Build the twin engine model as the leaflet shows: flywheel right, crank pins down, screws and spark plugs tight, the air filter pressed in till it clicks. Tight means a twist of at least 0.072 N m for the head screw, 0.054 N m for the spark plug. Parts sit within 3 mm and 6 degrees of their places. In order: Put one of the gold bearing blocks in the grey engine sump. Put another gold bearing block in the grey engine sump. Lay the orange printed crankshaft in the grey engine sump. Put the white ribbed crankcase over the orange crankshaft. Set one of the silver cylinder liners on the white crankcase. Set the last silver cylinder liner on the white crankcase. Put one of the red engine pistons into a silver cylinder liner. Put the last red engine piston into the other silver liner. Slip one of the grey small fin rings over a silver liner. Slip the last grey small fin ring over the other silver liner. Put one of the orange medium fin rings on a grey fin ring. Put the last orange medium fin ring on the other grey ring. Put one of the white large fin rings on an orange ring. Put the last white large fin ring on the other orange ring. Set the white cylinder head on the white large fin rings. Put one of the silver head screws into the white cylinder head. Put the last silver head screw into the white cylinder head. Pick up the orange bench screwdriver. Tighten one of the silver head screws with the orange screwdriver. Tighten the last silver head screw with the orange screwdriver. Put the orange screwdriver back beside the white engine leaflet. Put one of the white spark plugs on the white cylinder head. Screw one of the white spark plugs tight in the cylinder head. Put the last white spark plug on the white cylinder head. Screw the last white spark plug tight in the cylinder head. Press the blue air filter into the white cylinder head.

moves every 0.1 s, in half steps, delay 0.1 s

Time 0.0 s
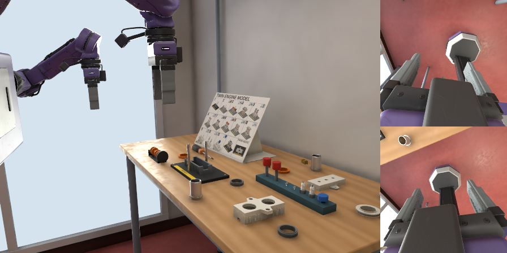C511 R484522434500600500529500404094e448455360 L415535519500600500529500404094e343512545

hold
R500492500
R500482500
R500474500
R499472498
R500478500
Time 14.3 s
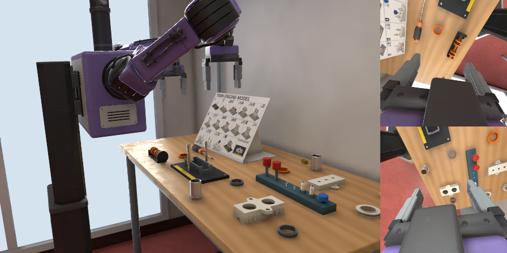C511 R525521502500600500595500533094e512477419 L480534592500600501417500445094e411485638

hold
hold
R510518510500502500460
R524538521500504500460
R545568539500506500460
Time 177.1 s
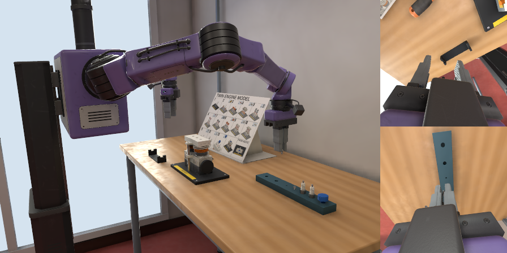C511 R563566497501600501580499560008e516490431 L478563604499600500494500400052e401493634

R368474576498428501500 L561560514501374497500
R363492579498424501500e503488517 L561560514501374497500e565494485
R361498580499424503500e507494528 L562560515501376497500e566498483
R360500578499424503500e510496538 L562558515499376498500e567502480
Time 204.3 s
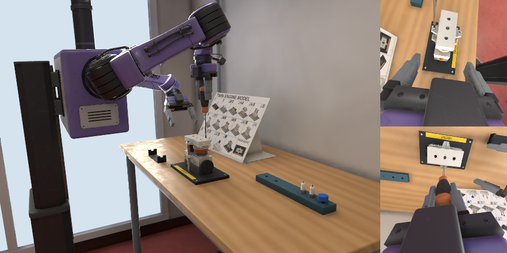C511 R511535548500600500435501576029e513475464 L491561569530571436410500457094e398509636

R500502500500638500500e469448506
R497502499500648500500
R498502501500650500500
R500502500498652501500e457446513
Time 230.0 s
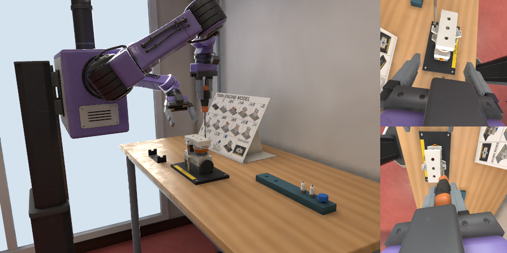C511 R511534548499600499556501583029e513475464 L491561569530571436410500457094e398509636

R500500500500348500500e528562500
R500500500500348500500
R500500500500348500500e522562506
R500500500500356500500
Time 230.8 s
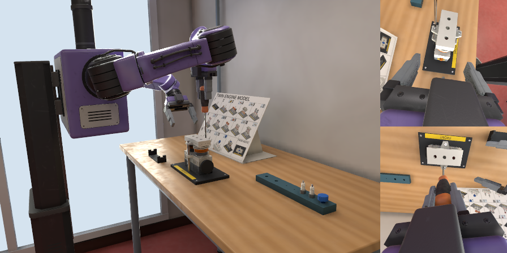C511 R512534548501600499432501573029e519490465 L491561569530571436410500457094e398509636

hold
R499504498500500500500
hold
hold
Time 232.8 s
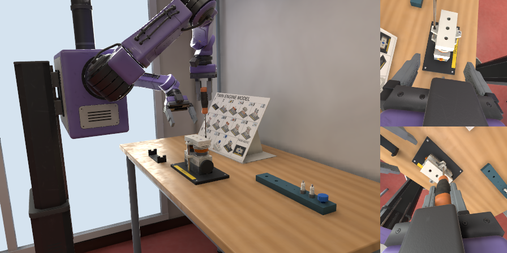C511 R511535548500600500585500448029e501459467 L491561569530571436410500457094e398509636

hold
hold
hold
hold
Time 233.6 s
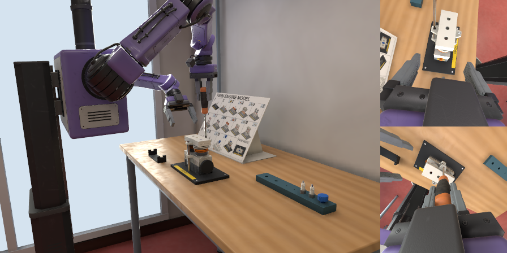C511 R511535548500600500585500447029e501459467 L491561569530571436410500457094e398509636

hold
hold
hold
R501486497502484499500
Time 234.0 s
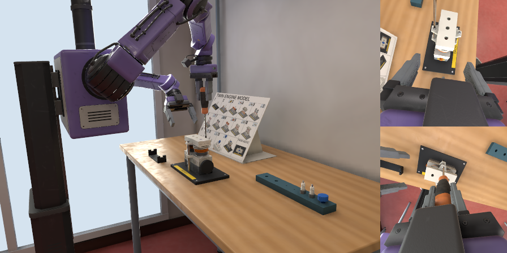C511 R511535548500600500582500442029e500458468 L491561569530571436410500457094e398509636

R501470497502462499500e513508483
R495458496500424500500e524518477
R486460492500390500500e531528478
R477474488498366501500e534536476
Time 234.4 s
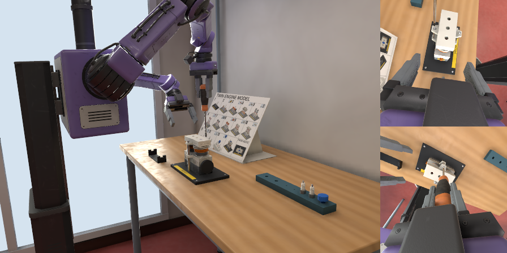C511 R511530547500600500597500475029e503460465 L491561569530571436410500457094e398509636

R469486483500356500500e537540476
R464496481498354501500e536544479
R461498481500354500500e536546482
R460500482500354500500e533550486
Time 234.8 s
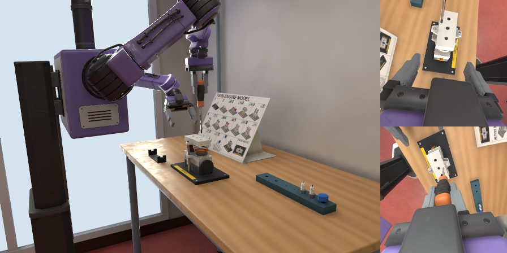C511 R505528544500600500583500556029e509467461 L491561569530571436410500457094e398509636

R460500482500354500500e531550487
R461500481500354500500e530552492
R461500481499354498500e528552496
R465504483497354499500e526556501
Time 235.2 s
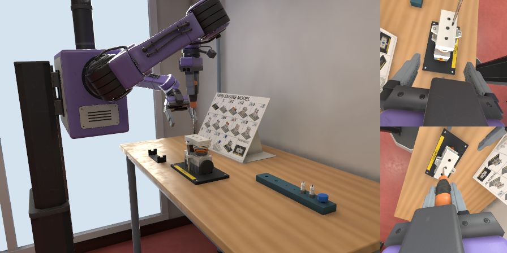C511 R499528542500600500522500597029e514476459 L491561569530571436410500457094e398509636

R470508485497356499500e524558505
R482516492498362501500e525568507
R491520496500374500500e521568509
R497520499500400500500
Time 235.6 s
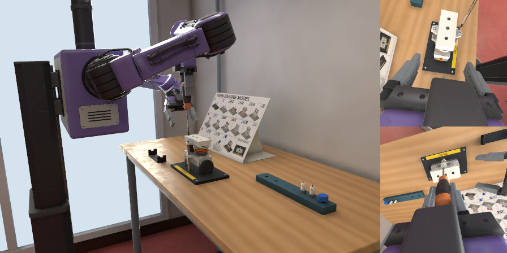C511 R494531540501600500436501577029e518487460 L491561569530571436410500457094e398509636

R500514500500428500500
R500508500500460500500
hold
hold
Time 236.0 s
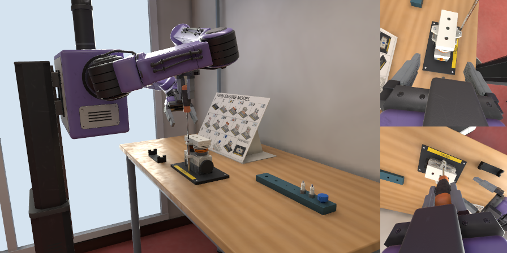C511 R494532540501600500415501552029e520492461 L491561569530571436410500457094e398509636

hold
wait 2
R501502497
R501506497499500503500
R501508497
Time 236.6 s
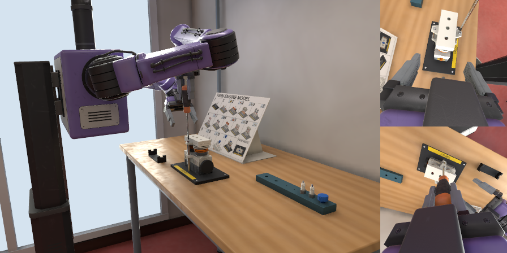C511 R495533539500600500415500552029e520492461 L491561569530571436410500457094e398509636

R500510500
R500510500
R500510500
R500500500
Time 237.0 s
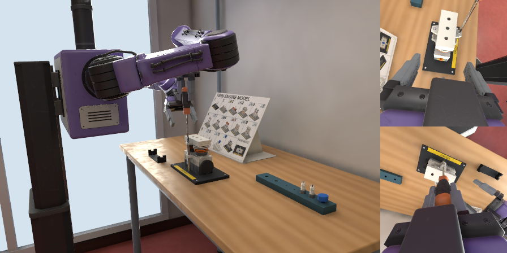C511 R494534539500600500415500552029e520493461 L491561569530571436410500457094e398509636

hold
hold
hold
hold
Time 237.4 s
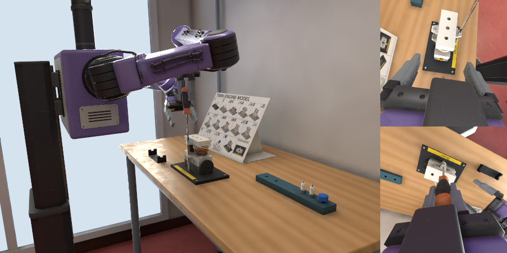C511 R495534539500600499415500552029e520493461 L491561569530571436410499457094e398509636

hold
R500500500500548500500
R500502500500598500500e491458492
R500502500500638500500
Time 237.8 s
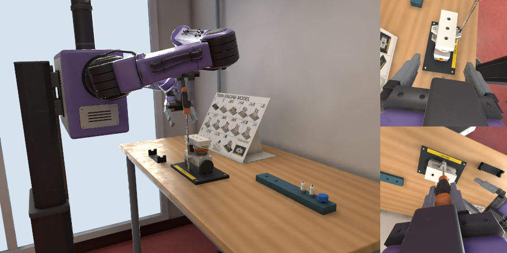C511 R495534539500600500428500570029e519490460 L491561569530571436410500457094e398509636

R499502498499648498500e481438490
R499500498499652498500
R499500498498652501500e474436494
R499500498498652501500
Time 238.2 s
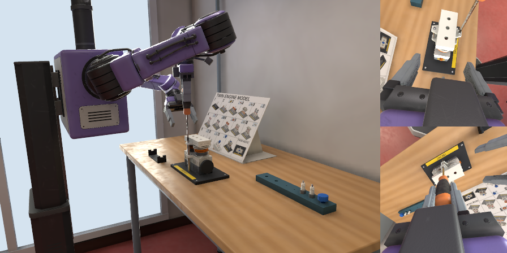C511 R495534539500600500519500598029e516479458 L491561569530571436410500457094e398509636

R499500498498652501500e468438497
R499500498498652501500
R499500498498652501500e462438501
R499500498498652501500
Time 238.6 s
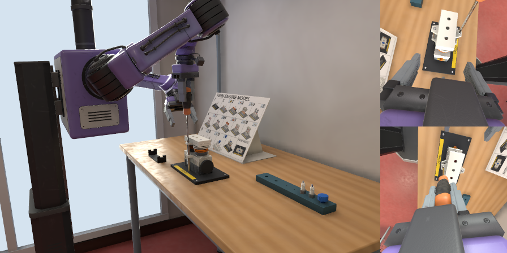C511 R495534539499600500582500557029e510468457 L491561569530571436410500457094e398509636

R500502500498652501500e453438506
R500502500498652501500
R500500500498652501500e442440512
R498500501500652500500
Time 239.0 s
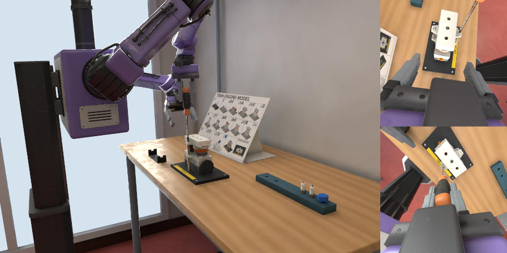C511 R495535539499600500596501471029e501457458 L491561569530571436410499457094e398509636

R498500501500652500500e433444516
R500500500500652500500
R500500500500652500500e425452522
R500502500500652500500
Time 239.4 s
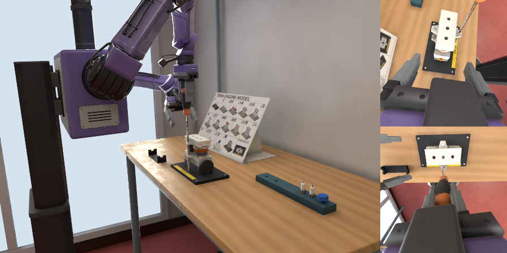C511 R495535539499600501527501404029e489448461 L491561569530571436410500457094e398509636

R500502500499652498500e417460532
R500502500499652498500
R500500500499644498500e437478527
R502496499500602500500
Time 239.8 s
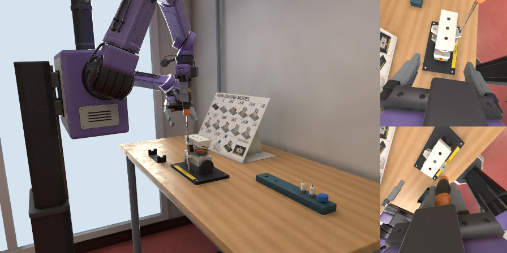C511 R494535539500600501444501417029e476442467 L491561569530571436410500457094e398509636

R502490499500546500500
R502490499500468500500
R499492498499408498500e555518475
R499498498499368498500
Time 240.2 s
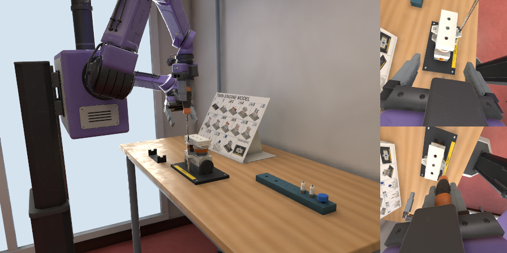C511 R494533539500600501452501412029e477442465 L491561569530571436410500457094e398509636

R500498500500352500500
R503500501501350502500e585546472
R503500501501350502500
R502500499500350500500
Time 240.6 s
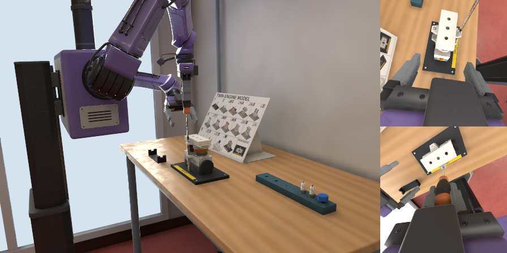C511 R495533539499600501546501411029e491449460 L491561569530571436410500457094e398509636

R500500500500348500500
R499498498500348500500e560556488
R500500500500348500500
R500500500500348500500e558564492
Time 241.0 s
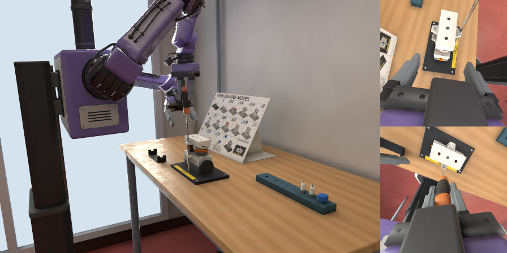C511 R495533539499600500598501480029e502458458 L491561569530571436410500457094e398509636

R500500500500348500500
R500500500500348500500e551566496
R500500500502348499500
R500500500500348500500e540566502
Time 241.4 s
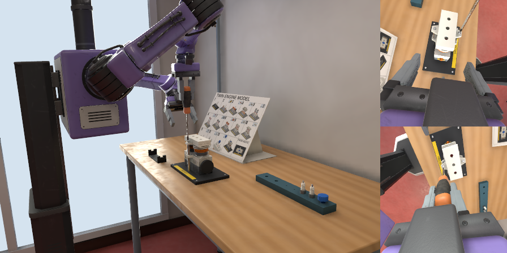C511 R494533539499600499584501555029e510469458 L491561569530571436410500457094e398509636

R500500500500348500500
R500500500500348500500e534566506
R500500500500348500500
R499500498500348500500e527568507
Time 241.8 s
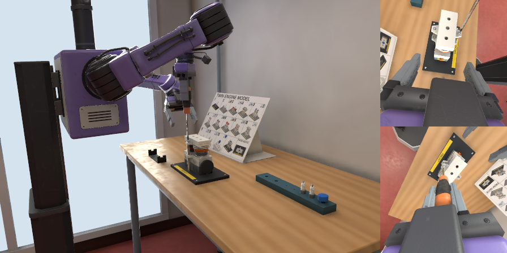C511 R495533539500600499510501600029e516480458 L491561569530571436410500457094e398509636

R500500500500348500500
R500500500500348500500e520570511
R500500500501358502500
R500502500501398502500
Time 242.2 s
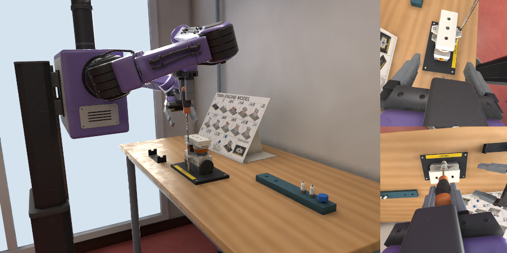C511 R495533539500600500423500564029e519491460 L491561569530571436410500457094e398509636

R500502500500446500500
R499506498
R499508498
hold
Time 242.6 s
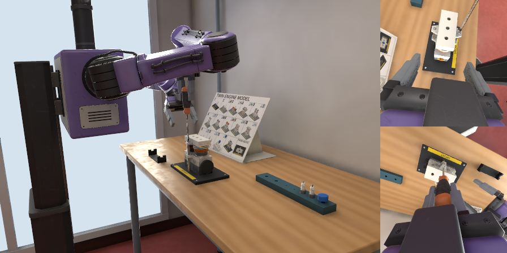C511 R495534539500600500415501552029e520494461 L491561569530571436410500457094e398509636

R500506500500500500500
hold
hold
R500502500
R500498500
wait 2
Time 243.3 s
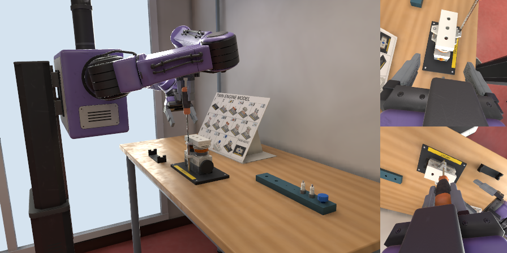C511 R495534539501600500414501552029e520494461 L491561569530571436410500457094e398509636

R500502500
R500506500
hold
hold
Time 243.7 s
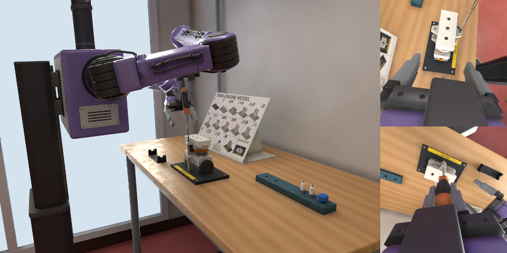C511 R494534539501600500415501552029e520494461 L491561569530571436410500457094e398509636

hold
R500496500500516500500
R500490500500538500500e496482498
R500488500500576500500e492462493
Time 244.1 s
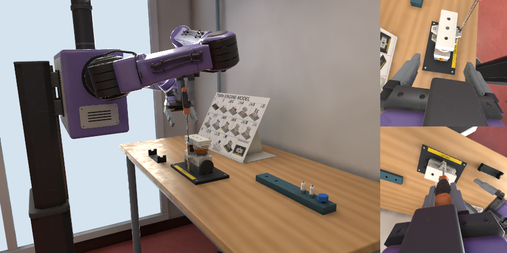C511 R495533539501600500422501562029e520492461 L491561569530571436410499457094e398509636

R500488500500608500500e488450491
R500494500500630500500e484442488
R498496501500638500500
R498498501500636500500
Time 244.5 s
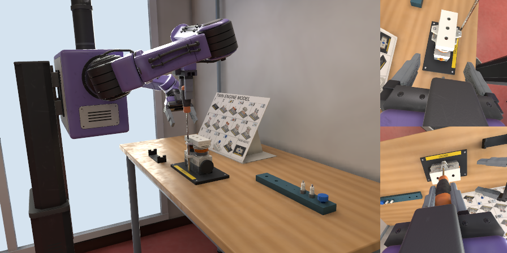C511 R494532539500600499484501599029e517484459 L491561569530571436410500457094e398509636

R498498501500626500500e477444492
R500498500500600500500
R500498500500570500500
R500500500500538500500
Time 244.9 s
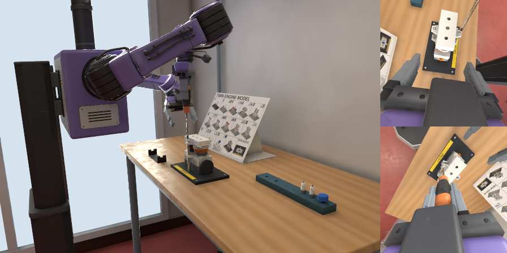C511 R494532539500600499539501592029e514475458 L491561569530571436410500457094e398509636

R500500500500518500500
hold
hold
hold
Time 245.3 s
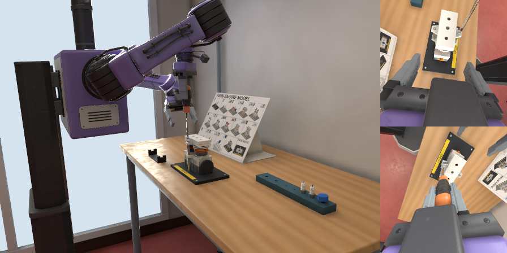C511 R494532540500600499544501590029e513474458 L491561569530571436410500457094e398509636

R502500499500456500500e512524500
R503500498502412499500
R503500498502378499500e525556504
R503500498500370500500
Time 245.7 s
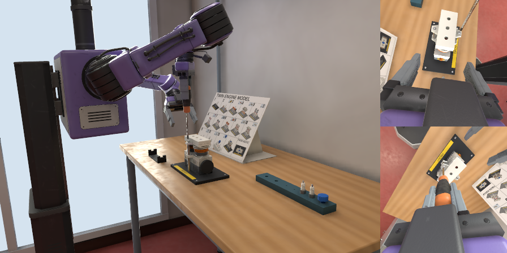C511 R495532539500600500506500600029e516479458 L491561569530571436410500457094e398509636

R501500497500368500500e520558511
R500500500500368500500
R498500501500366500500e517564513
R500500500500374500500
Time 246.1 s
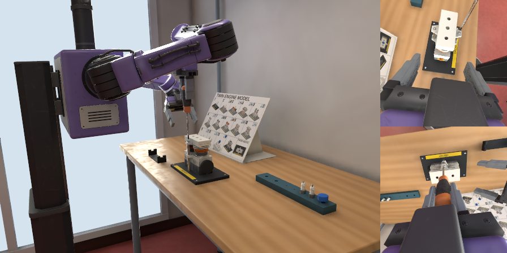C511 R495532539500600500427500569029e519489460 L491561569530571436410500457094e398509636

R500500500500410500500
R500500500500452500500
hold
hold
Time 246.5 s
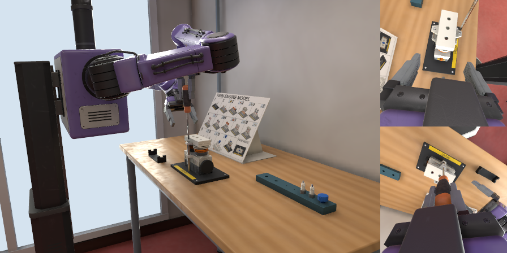C511 R495532539500600500410500544029e520494461 L491561569530571436410500457094e398509636

hold
hold
R499502498
R497504499
R497508499502500499500
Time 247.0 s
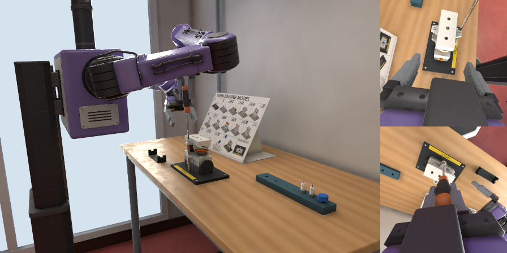C511 R495533539500600500410500544029e520494461 L491561569530571436410500457094e398509636

R498510501
R500510500
R500510500
R500510500
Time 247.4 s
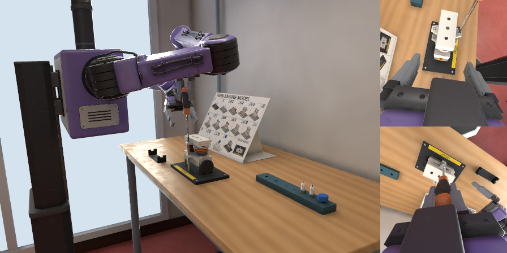C511 R494534539500600501410500544029e520496461 L491561569530571436410500457094e398509636

R502512499
R500500500500500500500
hold
hold
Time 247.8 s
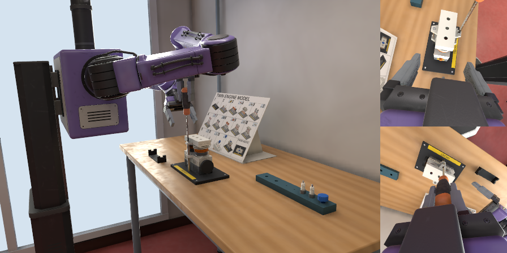C511 R494534539500600501410500544029e520495461 L491561569530571436410500457094e398509636

hold
hold
hold
R502500499500550500500
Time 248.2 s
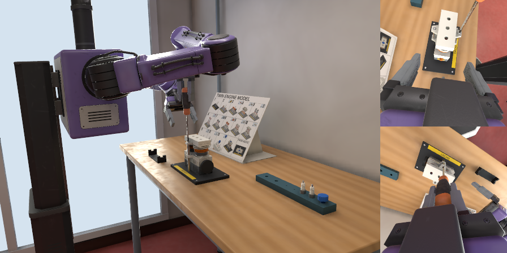C511 R494534539501600501410500544029e520495461 L491561569530571436410500457094e398509636

R502502499500600500500e491454489
R500502500500638500500
R500500500500648500500e483436491
R500500500500650500500
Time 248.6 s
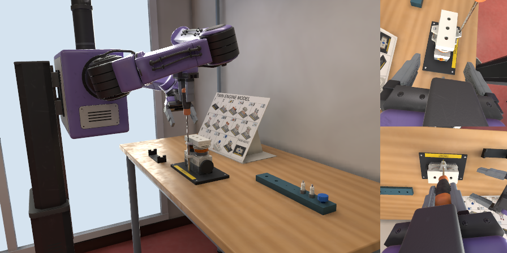C511 R494535539500600501456500590029e518487459 L491561569530571436410500457094e398509636

R500500500500652500500e477438492
R500500500500652500500
R500500500500652500500e470436496
R500500500500652500500
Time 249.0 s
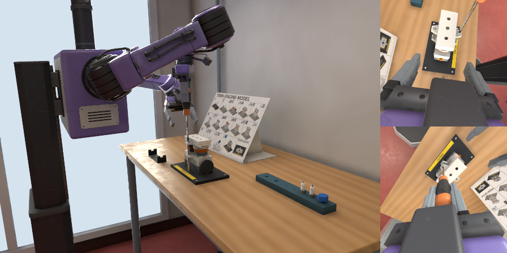C511 R494535539500600500552500586029e514476458 L491561569530571436410500457094e398509636

R500500500500652500500e465438499
R500500500500652500500
R501500502498652501500e456438504
R501500502500652500500
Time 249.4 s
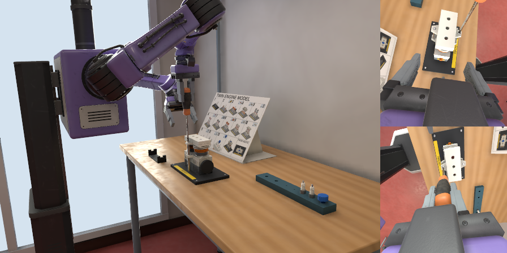C511 R494535539500600500599500513029e508465458 L491561569530571436410500457094e398509636

R500500500500652500500e448440509
R500500500499652498500
R500500500499652498500e438442513
R500500500500652500500
